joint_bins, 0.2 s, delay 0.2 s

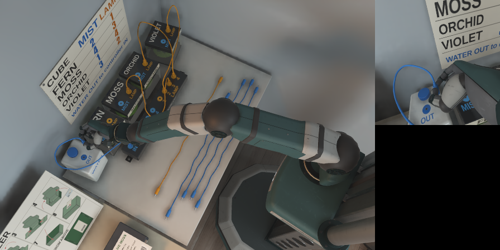R joints -23 68 73 -23 67, 770 340 173, 33 74 -59, 91 -41 -1, 3, tips 18 32 108, 19 55 109, 7 45 62. Torso joints 725. Base. Camera 253 469 1361, 19 -31 -93, -83 -56 2

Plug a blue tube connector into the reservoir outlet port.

128 128 128 128 128 0 127 122 132 127 132 132 128 128 128 128 128 128 128
